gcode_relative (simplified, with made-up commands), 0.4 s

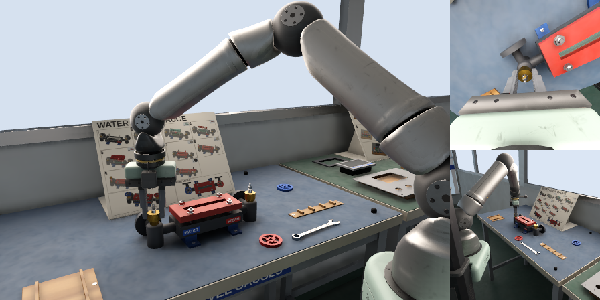R 577 -211 935, 0 0 -100, -98 -20 0, 28. Camera 321 472 1262, 12 -96 -24, -99 -12 0

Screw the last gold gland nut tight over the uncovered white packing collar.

G91 G1 X-0.2 Y0.0 Z-1.1 A0.0 B0.1 C-43.9 S0.0
